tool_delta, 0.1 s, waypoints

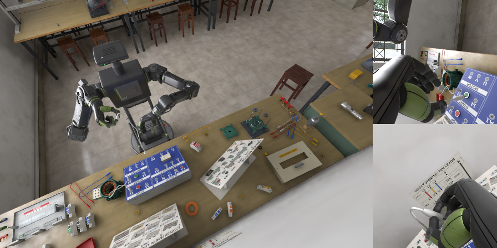R -318 615 394, 96 23 -15, -16 0 -99, 0, tips 18 36 106, 19 56 107, 7 45 63, -10 43 56, -22 41 51. L -262 871 475, -12 81 -57, 98 1 -18, 25, tips 15 -27 124, 21 -67 125, 4 -67 125, -13 -67 122, -28 -70 109. Base. Camera 2018, -4 86 51, 100 4 0

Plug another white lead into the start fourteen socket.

R500501501500499499500t501509496i502489494m500500500r500499500l501499501 L501500500500498500500t500500500i501500500m500499500r500500500l500500500 B500499500
